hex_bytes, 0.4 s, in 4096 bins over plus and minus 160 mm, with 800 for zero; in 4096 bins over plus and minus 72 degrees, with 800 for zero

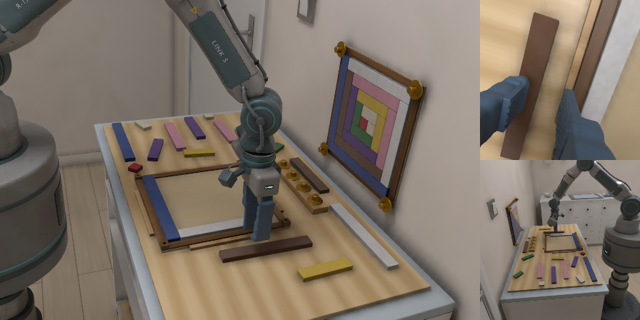R 64 593 796, 1 100 -2, -34 2 94, 34. Base. Camera 1446, 3 49 87, 100 -6 0

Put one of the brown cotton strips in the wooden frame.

73D6FD8247E08028129F2800800800
